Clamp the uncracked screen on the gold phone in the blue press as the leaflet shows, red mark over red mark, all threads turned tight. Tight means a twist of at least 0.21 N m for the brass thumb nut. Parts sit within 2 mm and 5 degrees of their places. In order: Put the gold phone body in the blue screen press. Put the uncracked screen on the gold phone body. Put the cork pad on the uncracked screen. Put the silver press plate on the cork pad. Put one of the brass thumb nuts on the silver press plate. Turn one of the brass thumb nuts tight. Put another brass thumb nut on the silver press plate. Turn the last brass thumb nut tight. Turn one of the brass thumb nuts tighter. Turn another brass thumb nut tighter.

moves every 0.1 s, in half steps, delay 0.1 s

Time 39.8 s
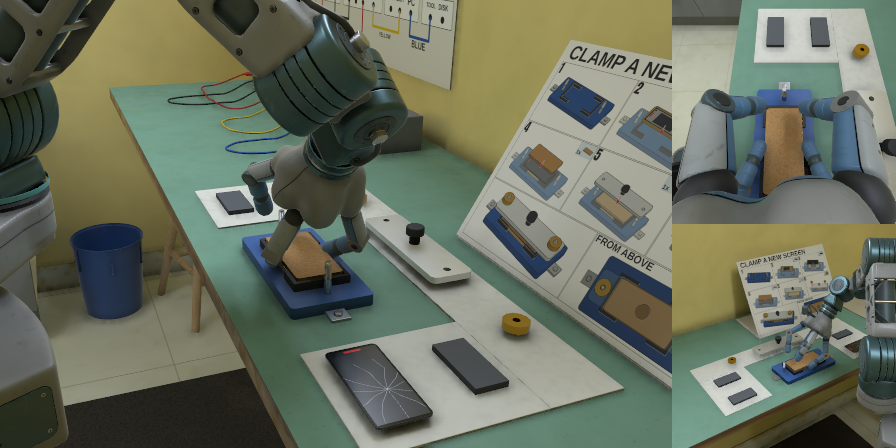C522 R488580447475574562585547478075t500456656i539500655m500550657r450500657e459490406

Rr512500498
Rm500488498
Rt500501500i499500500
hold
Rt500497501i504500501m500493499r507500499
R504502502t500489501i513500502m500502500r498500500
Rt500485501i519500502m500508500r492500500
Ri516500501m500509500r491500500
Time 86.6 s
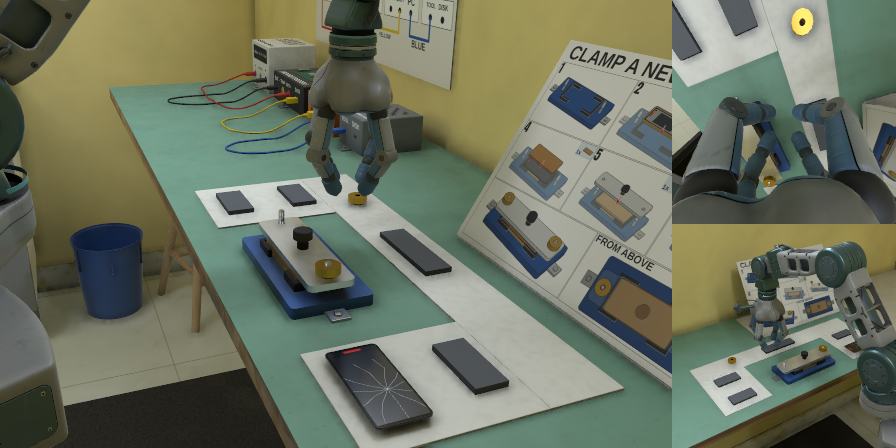C522 R505572471500600499580500440037t500472657i528500657m500528657r472500657e449489439

R514520577500398500500e502512522
R516524578500400500500e502514522
R516524578503402499500e504514521
R514524571502410501500
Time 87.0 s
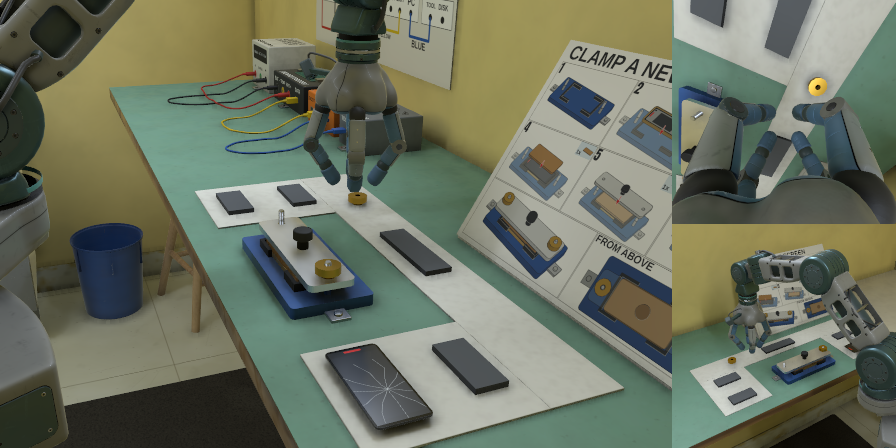C522 R507575486500600499600500510037t500472657i528500657m500528657r472500657e455496447

R512526565500424500500
R511526552501452498500
R510524539503478499500
R509514521
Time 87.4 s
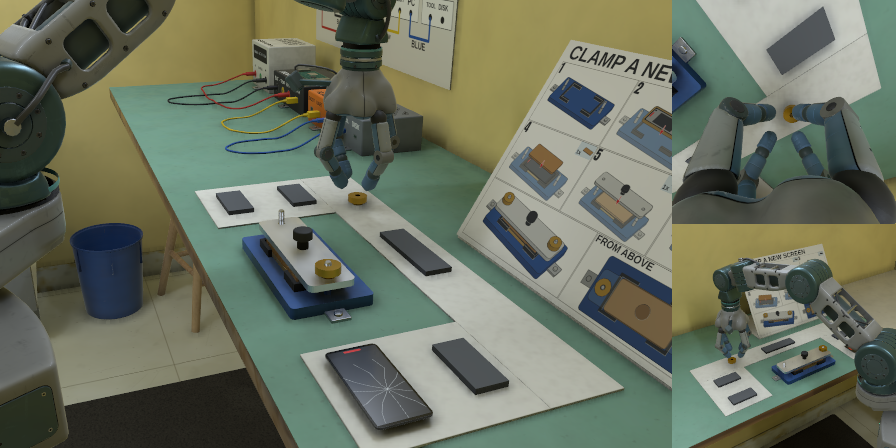C522 R509580499500600499581500559037t500472657i528500657m500528657r472500657e460504454

hold
R506502507500500500500
hold
hold
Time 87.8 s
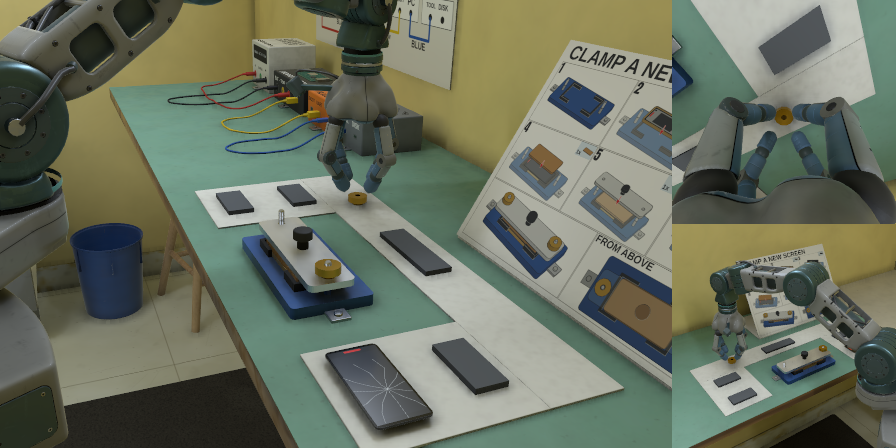C522 R509582501500600500579499561037t500472657i528500657m500528657r472500657e461505455

hold
R505502504
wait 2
R505510504
R505520504
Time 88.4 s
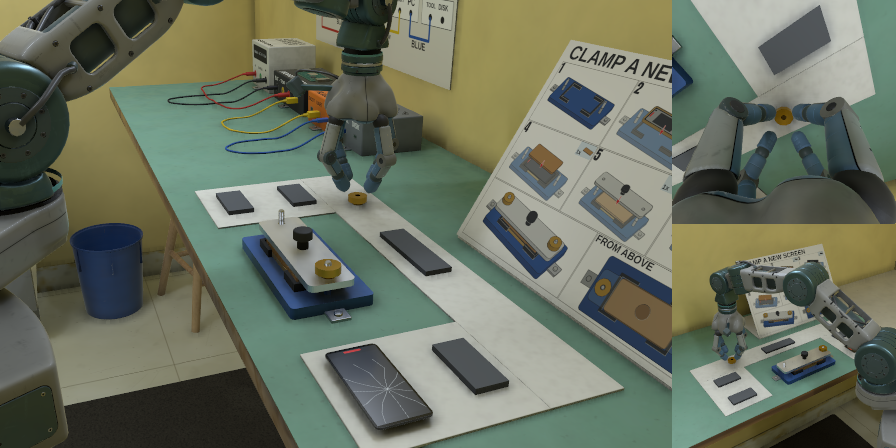C522 R509582501500600500579499561037t500472657i528500657m500528657r472500657e461505455

R505526504
R505526504
R505522504
R505516504
